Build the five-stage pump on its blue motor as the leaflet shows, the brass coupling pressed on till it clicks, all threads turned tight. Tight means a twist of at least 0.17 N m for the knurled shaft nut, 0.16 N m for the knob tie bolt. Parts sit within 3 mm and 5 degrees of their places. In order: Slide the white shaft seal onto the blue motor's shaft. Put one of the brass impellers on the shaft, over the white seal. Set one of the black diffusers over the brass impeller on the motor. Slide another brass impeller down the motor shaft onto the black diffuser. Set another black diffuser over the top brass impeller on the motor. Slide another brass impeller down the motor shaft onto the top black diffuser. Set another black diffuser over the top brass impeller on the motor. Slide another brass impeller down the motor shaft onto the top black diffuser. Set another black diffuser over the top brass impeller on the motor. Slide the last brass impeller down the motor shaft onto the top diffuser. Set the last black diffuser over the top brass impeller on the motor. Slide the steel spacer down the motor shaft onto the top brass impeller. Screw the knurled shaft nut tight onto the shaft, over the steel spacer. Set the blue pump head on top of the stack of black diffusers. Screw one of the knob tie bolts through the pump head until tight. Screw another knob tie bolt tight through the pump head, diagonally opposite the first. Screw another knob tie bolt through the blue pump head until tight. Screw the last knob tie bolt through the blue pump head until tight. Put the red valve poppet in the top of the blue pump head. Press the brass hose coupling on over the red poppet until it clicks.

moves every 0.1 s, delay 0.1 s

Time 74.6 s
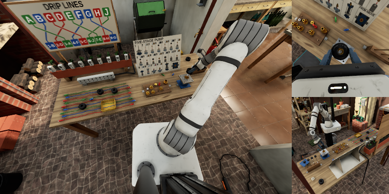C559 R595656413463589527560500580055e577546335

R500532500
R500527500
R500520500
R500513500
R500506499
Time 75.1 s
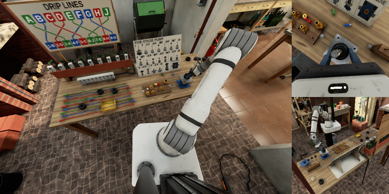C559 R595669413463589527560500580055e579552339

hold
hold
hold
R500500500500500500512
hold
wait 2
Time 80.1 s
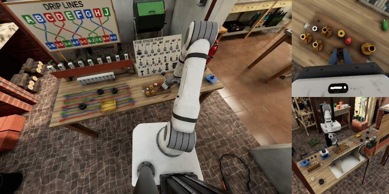C559 R534691395464589528563500578018e550550349

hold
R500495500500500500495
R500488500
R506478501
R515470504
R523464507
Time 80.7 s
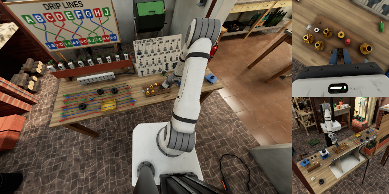C559 R535686395465589529563500578018e550546346

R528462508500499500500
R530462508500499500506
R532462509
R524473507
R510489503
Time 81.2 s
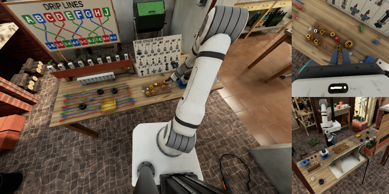C559 R550666400464589529562500578014e555535333

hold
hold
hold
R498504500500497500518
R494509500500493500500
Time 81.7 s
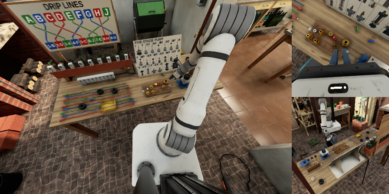C559 R552663401464589528562500579014e556535333

R490515500500488500500
R488519500500484500500
R486521500500482500500
R485522500500481500500
R486522500500482500500
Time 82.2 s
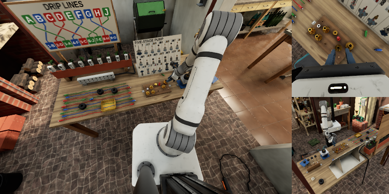C559 R546672401458589518539500592032e556543341

R488521500500484500500
R490516499500487500500
R494510499500491500500
R497504500
R499501500
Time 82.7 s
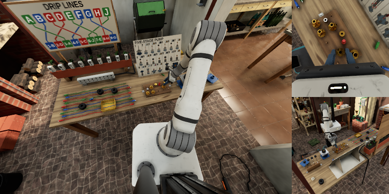C559 R541681400455589507515500599032e555550348

hold
hold
R501505499
R501512498500499499500
R500517499
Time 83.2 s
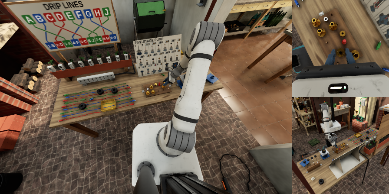C559 R541684400455589507515500599032e556551349

R500519499501499500500
R500516500
R500511500500500500500
R500505500
hold
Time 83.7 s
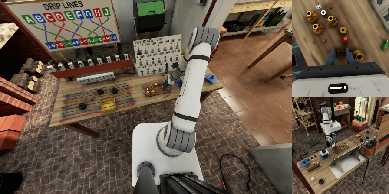C559 R541691400455589506514500599032e557556352

hold
hold
R500500500500500500496
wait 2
R500500500500500500496
R500500500500500500496
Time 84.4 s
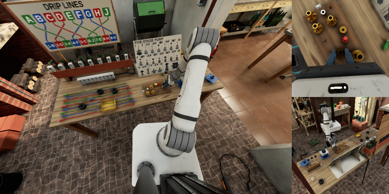C559 R541691400455589507514500599026e557556352

R500500500500500500496
R500499500500500500496
R500499499500500500496
R500500499500500500496
R500500500500500500496
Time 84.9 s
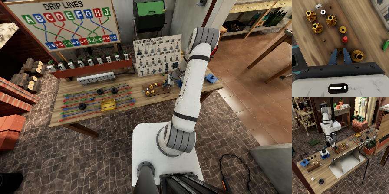C559 R541691400455589507514500599018e557556352

hold
R500500500500500500496
R500499500
R500494500
R500488500
R499485499
R499486499
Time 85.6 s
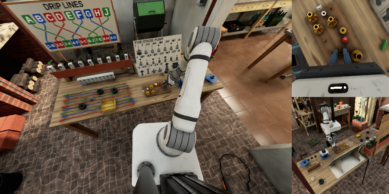C559 R541688400455589507514500599017e556553350

R500492500
hold
hold
hold
R500490499
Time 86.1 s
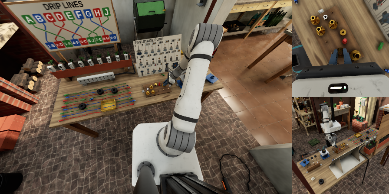C559 R541685400455589506514500599017e556552349

R501480499
R509468499500503500500
R517460499500507500500
R522455498500509500500
R524454498500509500500
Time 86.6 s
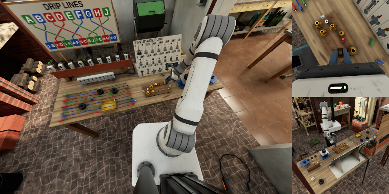C559 R547667400456589511523500597017e556540339

R526454500500508500500
R527455501500508500500
R529457503499509500500
R531458504499509500500
R534460506500509500500
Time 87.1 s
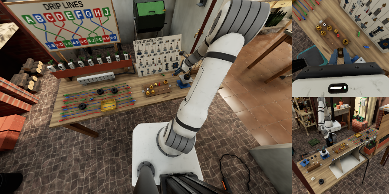C559 R563643401459589517539500592017e559530325

R537463508500509500500
R541470512500509500500
R543477516500509500500
R543488519500509500500
R540498521500508500500
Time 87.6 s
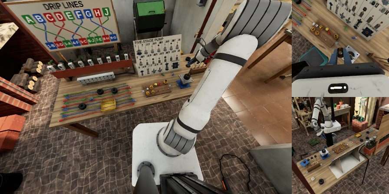C559 R583629407461589524552500585017e564530322

R530506518501506500500
R519508512501504500500
R508504505
hold
hold
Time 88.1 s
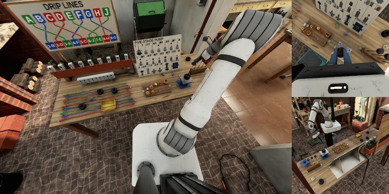C559 R594631414463589527559500581017e571537327

hold
R500500500
hold
R500503500
R500509500500501500500
R500513500
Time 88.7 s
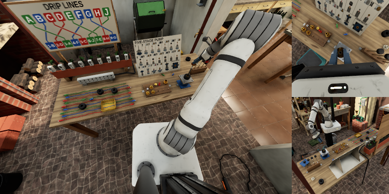C559 R594633414463589527560500580017e571537328

R500515500
R500516500
R500516500
R500519500
R500525500
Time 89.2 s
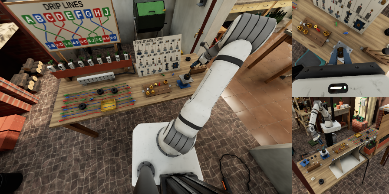C559 R594642414463589527560500580017e573540330

R500532500
R500535500
R500534500
R500529500
R500522499
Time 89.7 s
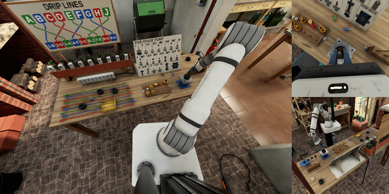C559 R594660414463589527560500580017e577548336

R500515499
R500509500
R500504500
hold
hold
R500500500499500500540
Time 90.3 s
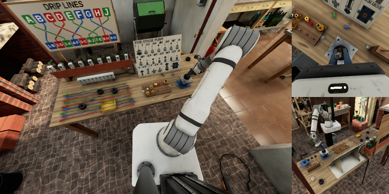C559 R594664414463589527560500580017e578550338

R500500500499500500540
R500500500500500500540
R500500500500500500540
R500499500500500500540
R500500500500500500532
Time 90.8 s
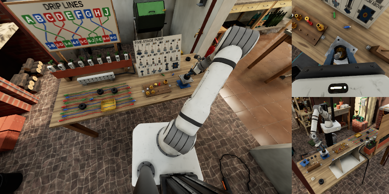C559 R594664414463589527560500580046e578550338

hold
hold
hold
hold
R500494500
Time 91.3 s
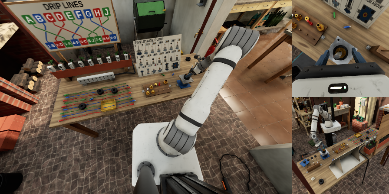C559 R594664414463589527560500580074e578550338

R500486501
R497475504500499500500
R491465509500498500500
R478464510500497500500
R463471508500497500500
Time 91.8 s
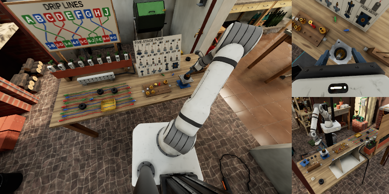C559 R591652417463589526558500581074e573544335

R452481506500497500500
R448490505500497500500
R446497502500497500500
R445501500500497500500
R445503499
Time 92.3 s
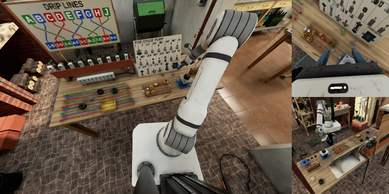C559 R567645419462589524554500584074e561538334

R446506498500498501500
R446507498500497501500
R446508497500497500500
R447510497500497500500
R447511496500497500500
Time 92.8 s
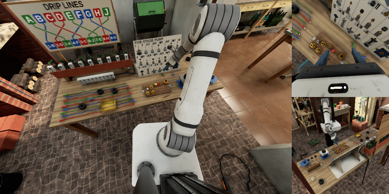C559 R534649417461589522550500587074e545535335

R447512496500497500500
R447512495500497501500
R447512495500497501500
R448513495500497500500
R448514494500497500500
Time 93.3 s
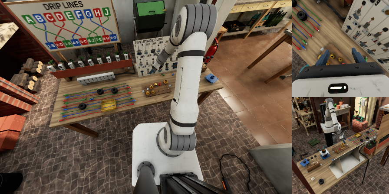C559 R505656415460589520545500589074e531537338

R448514493500497500500
R448514493500497501500
R448515493501497501500
R448515492
R448515491500498500500
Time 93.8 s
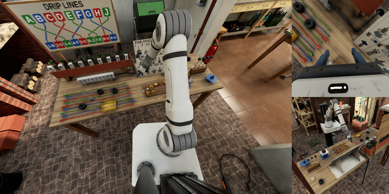C559 R477664411458589518540500592074e516542341

R449516491500497500500
R449516491500497500500
R449517489500497501500
R450516488500497501500
R451517487500497500500
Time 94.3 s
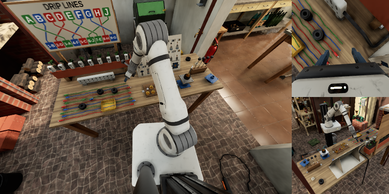C559 R449673405458589516535500594074e499550342

R451517485500497500500
R453516482500497500500
R457515478500498501500
R467512477501498501500
R481507479
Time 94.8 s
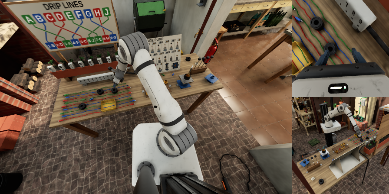C559 R424682395457589513530500595074e484558339

R492502486500499500500
R498500494
hold
R500500500
hold
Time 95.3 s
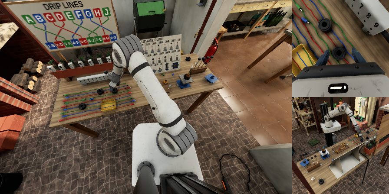C559 R420684390457589513529500596074e483557338

R500504498
R501510496
R502517495
R501521496
R501520497
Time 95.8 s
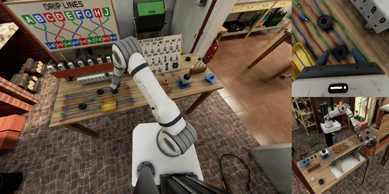C559 R421691388457589513529500596074e481561339

R500515499
R500509500
hold
hold
R500500499
hold
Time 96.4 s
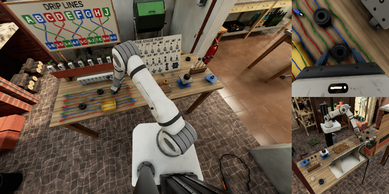C559 R421695388457589513529500596074e480564340

hold
R500500500500500500495
hold
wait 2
R501499500500500500495
hold
